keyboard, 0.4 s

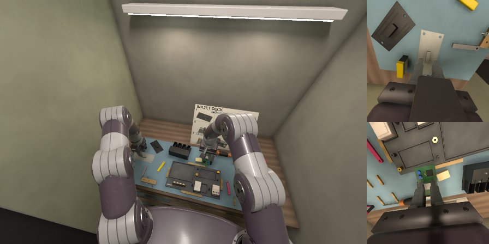R 146 736 440, 4 100 -1, -95 4 32, 17. L -275 777 494, 1 100 0, -24 0 -97, 26. Base. Camera 842, 0 70 71, 100 0 0

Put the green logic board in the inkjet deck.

R> f1 s22 k1 q28 j1 x5
